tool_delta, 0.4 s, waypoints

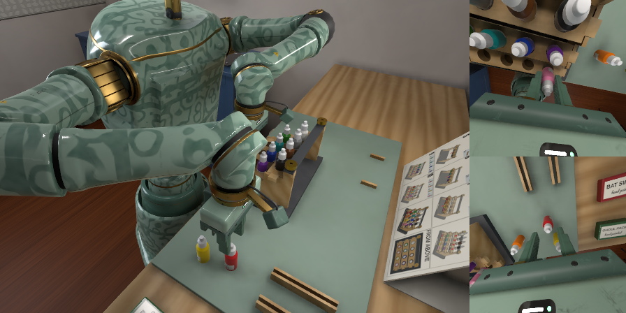R 1 420 287, 0 100 0, -52 0 -85, 36. L 38 421 530, 0 100 0, -52 0 -85, 24. Base. Camera 1347, 1 63 78, 100 -2 0

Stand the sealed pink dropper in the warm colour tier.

R500500539500500500500 L501500515500500500494 B500500500
